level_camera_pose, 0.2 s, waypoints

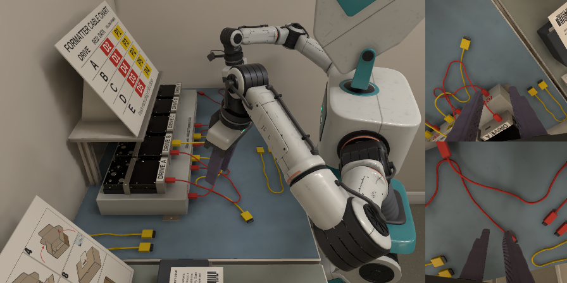R 94 630 1088, 13 99 -6, 44 0 90, 23. L 4 511 569, -22 97 14, -53 1 -85, 44. Base. Camera 722, -1 60 80, 100 1 0
R523658522513599494544500590023 L501628392478597514447501415044 B500500500

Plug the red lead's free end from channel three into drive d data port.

R528658523513599499512500599023
